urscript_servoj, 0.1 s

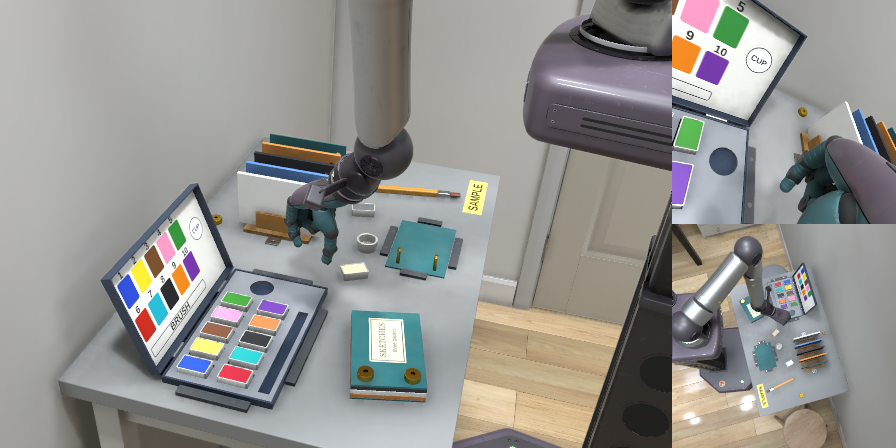R joints -41 75 -9 113 41 -36 16, 423 124 80, -1 -5 -100, 96 -28 1, 28, tips 15 17 125, 15 77 126, 7 43 74, -10 40 66, -21 39 60. Torso joints 904. Base. Camera 27 931 705, 34 -77 -54, -90 -43 4
servoj([-0.7161, 1.3100, -0.1612, 1.9783, 0.7211, -0.6279, 0.2806])
rq_move(180)
set_thumb([0.015, 0.017, 0.125])
set_index([0.015, 0.077, 0.126])
set_middle([0.007, 0.043, 0.074])
set_ring([-0.010, 0.040, 0.066])
set_little([-0.021, 0.039, 0.060])
set_torso([0.904])
set_base([0.000, 0.000, 0.0000])

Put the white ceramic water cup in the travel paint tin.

servoj([-0.5478, 1.3178, -0.0956, 2.0528, 0.6026, -0.7631, 0.4901])
set_ring([-0.010, 0.040, 0.065])
